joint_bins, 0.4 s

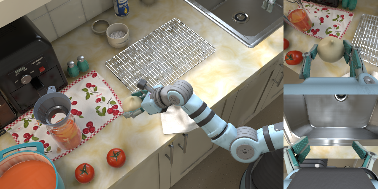R joints 70 0 45 0 -115 0, 553 -212 86, 0 0 -100, 0 -100 0, 120. L joints 38 47 75 -152 74 10, 540 571 103, 62 35 -71, 43 -90 -7, 71. Torso joints 358. Camera 30 868 1061, 46 -30 -83, -62 -78 -6

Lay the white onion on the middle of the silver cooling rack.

128 128 128 128 128 128 255 129 128 129 127 130 128 129 128
